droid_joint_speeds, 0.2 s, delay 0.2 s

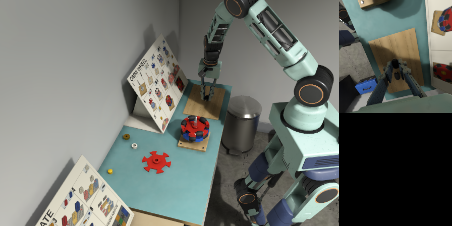R joints 36 46 -30 108 39 35 23, 272 -406 62, 1 -1 -100, 92 -39 1, 21. Torso joints 410. Base. Camera 603 796 996, -10 -76 -65, -99 12 0

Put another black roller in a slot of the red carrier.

[-0.48, -0.42, -0.08, 0.59, -0.05, -0.20, 0.27, 1.00, 0.000, 0.000, 0.000, 0.00]
